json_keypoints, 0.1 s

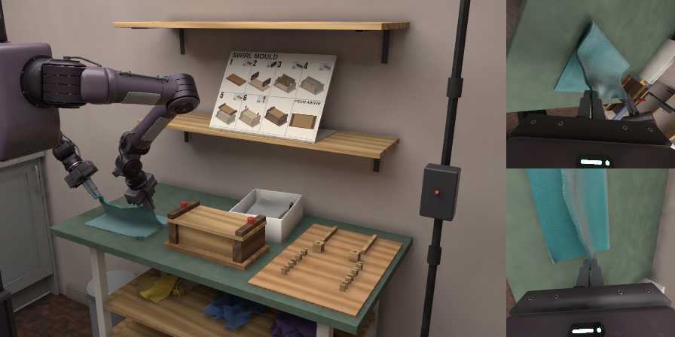R 482 -86 958, 47 5 -88, 88 0 47, 3. L 481 171 959, 1 -69 -72, 47 -63 61, 3. Base. Camera -702 -1145 1588, 84 46 -30, 48 -88 0
{"right": {"points": [425.8, -92.6, 1063.5, 472.4, -86.2, 952.5, 492.4, -86.1, 963.2]}, "left": {"points": [480.8, 254.0, 1046.0, 486.7, 163.7, 966.4, 476.0, 178.0, 952.6]}, "base": [0.0, 0.0, 0.000]}

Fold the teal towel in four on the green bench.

{"right": {"points": [411.5, -93.9, 1049.3, 461.8, -87.2, 940.1, 479.2, -87.1, 950.0]}, "left": {"points": [468.8, 253.3, 1033.4, 472.7, 163.7, 953.1, 465.4, 177.1, 940.2]}}
